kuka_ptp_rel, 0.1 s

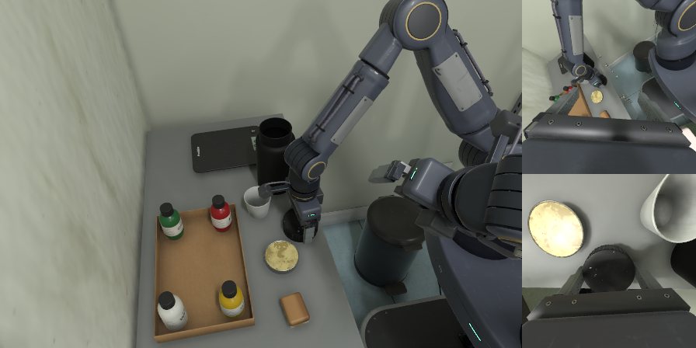R joints 11 35 6 106 -36 43 15, 450 -257 20, 0 0 -100, 11 -99 0, 87. L joints -38 10 -6 96 21 66 76, 356 -44 355, -3 -65 -76, -78 49 -39, 110. Torso joints 495. Camera 616 251 771, -10 -67 -73, -98 17 -3

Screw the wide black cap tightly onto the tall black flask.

R: PTP_REL {A1 0.05, A2 -0.06, A3 0.00, A4 0.06, A5 0.01, A6 -0.01, A7 -0.06}
R: GRIP(76.6)
